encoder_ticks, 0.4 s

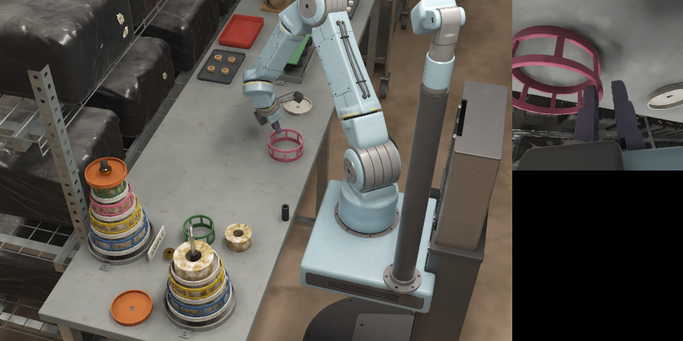R joints 53 40 26 121 -70 49 -39, 380 -274 55, -22 -22 -95, 70 -71 0, 14. Torso joints 515. Base. Camera -85 1289 1382, 24 -70 -68, -95 -30 -3
2651,2508,2348,3429,1253,2604,1606,14,515,0,0,2048

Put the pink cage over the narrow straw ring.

2648,2512,2345,3427,1249,2600,1612,14,515,0,0,2048
